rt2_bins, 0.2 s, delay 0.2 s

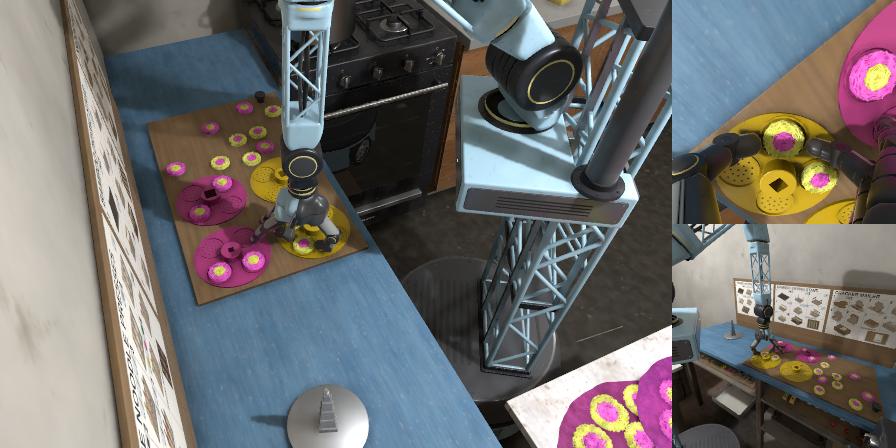R 491 175 25, 4 0 -100, 99 -15 4, 51, tips 0 -38 161, 30 113 166, 0 36 162, -30 114 166. Base. Camera 294 915 947, 11 -66 -75, -99 -15 -1

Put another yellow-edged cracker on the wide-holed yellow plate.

0 128 128 128 128 128 128 164 128 128 128 128 133 124 128 128 128 128 133 124 128 128 128
